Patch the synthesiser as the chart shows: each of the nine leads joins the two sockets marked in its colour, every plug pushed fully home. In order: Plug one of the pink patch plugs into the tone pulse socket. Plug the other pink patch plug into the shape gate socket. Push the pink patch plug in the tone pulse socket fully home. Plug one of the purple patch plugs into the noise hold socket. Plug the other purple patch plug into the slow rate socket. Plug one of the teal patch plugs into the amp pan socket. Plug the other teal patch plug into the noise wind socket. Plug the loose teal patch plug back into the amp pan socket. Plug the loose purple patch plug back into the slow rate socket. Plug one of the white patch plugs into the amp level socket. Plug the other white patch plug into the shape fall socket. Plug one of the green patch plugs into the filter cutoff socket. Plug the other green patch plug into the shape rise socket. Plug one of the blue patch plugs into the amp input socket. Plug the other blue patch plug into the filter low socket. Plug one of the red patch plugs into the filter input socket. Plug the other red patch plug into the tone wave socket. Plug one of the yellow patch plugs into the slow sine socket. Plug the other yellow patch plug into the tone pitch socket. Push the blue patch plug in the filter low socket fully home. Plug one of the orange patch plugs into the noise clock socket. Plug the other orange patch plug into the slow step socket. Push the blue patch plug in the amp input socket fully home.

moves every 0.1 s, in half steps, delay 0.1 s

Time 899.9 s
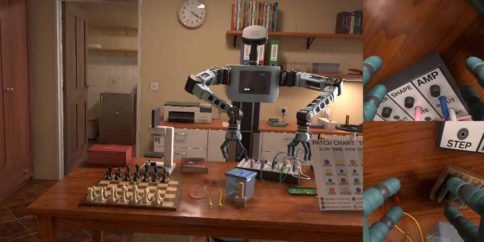C509 R566608690494597476597500475048t519468631i519532631m481532631r481468631e516521747 L662612719493600495558500419088t519552631i519448631m481448631r481552631e719518762

R500556503 L500556503
R499560502e524526493 L502560501
R499560502 L502558501
R499556504500500500500 L500554503
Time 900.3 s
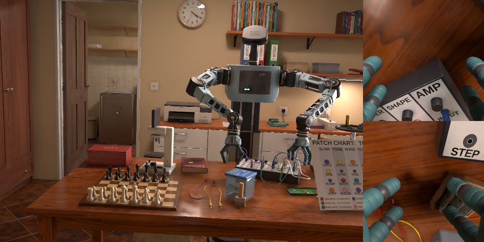C509 R566616690494597476597500475048t519468631i519532631m481532631r481468631e519525747 L662620719493600495558500419088t519552631i519448631m481448631r481552631e716522761

R502538507 L496538505
R502520510 L492520506
R504506514 L491506505
R503502515 L489500507
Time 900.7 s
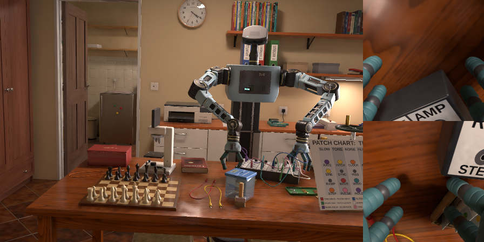C509 R566624690494597477597500475048t519468631i519532631m481532631r481468631e522528746 L662627719493600495558500419088t519552631i519448631m481448631r481552631e714525760

R501500514 L490500510
R500500513500498500500 L487498513500498500500
R496500515500496500500 L486498517
R494500516 L486498520500496500500
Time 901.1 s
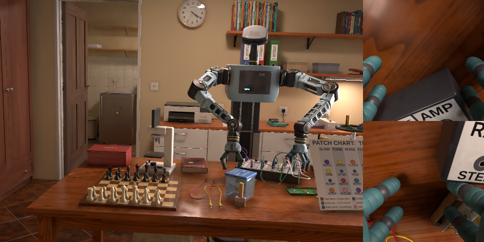C509 R566624691494597476597500475048t519468631i519532631m481532631r481468631e521528747 L660628720493600495559500419088t519552631i519448631m481448631r481553631e713526759

R493500515500494500500 L482498524500496500500r500497500
R490502515502494501500i500501501 L480498528500496500500r500494501
R488500518502492501500 L476498532500496500500r500490502e494502495
R485500521 L474498535500496500500r500486503e494502495
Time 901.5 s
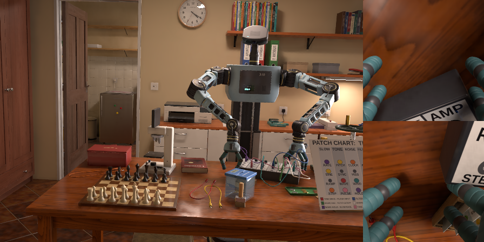C509 R565624692495597476597499477049t519468631i519533631m481532631r481468631e519528748 L659628723493600495561500421088t519552631i519448631m481448631r481562629e713526760

R485502524499492502500 L471498538r500480504e492502494
R484502526499490502500i500495500 L470498540500498500500r500475505e492502494
R484502526i500494499 L469498541500498500500r500468507e491508495
R481502526502488501500i500493499 L467498543500498500500r500463508e491508495
